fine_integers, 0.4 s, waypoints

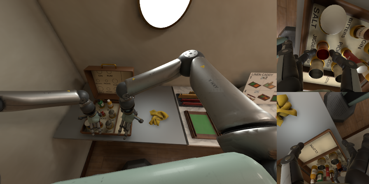R 399 4 158, -5 -3 -100, -79 61 2, 107, tips 0 -64 145, 23 102 129, 0 61 147, -23 101 131. L 474 259 65, 1 4 -100, 100 2 1, 32, tips 0 26 145, 23 -87 141, 0 -24 147, -23 -80 145. Base. Head -8 48. Camera 134 -9 763, 66 -9 -75, -14 -99 0
39873,368,15764,13598,-27694,76,10735,0,-6386,14515,2303,10242,12905,0,6119,14698,-2303,10112,13057,47421,25916,6497,-21844,-22237,-605,3229,0,2567,14507,2303,-8684,14139,0,-2432,14669,-2303,-8028,14455,0,0,0,-1364,8382

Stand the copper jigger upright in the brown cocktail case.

40187,-4314,15276,19283,-23428,1134,8202,0,-5342,14508,2303,10219,12941,0,4429,14676,-2303,10355,12818,47365,25647,10102,-21846,-22245,-604,4275,0,3182,14508,2303,-9462,13573,0,-2943,14672,-2303,-9268,13743,5,-5,-3,-1361,8379
